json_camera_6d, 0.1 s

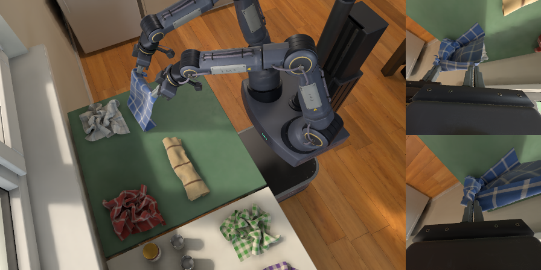R -249 -262 1148, -37 42 83, -6 88 -48, 3. L -170 -150 1041, -61 29 74, -15 87 -47, 3. Base. Camera 1867, -3 -48 -88
{"right": {"position": [-0.249, -0.262, 1.148], "rotation": [0.926, 0.230, 0.300, -0.063, 0.877, -0.477], "gripper": 0.003}, "left": {"position": [-0.170, -0.150, 1.041], "rotation": [0.781, 0.397, 0.482, -0.152, 0.869, -0.470], "gripper": 0.003}, "base": [0.000, 0.000, 0.000]}

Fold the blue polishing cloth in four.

{"right": {"position": [-0.226, -0.258, 1.160], "rotation": [0.937, 0.203, 0.285, -0.046, 0.879, -0.475], "gripper": 0.005}, "left": {"position": [-0.144, -0.146, 1.054], "rotation": [0.805, 0.383, 0.453, -0.152, 0.871, -0.466], "gripper": 0.005}, "base": [0.000, 0.000, 0.000]}
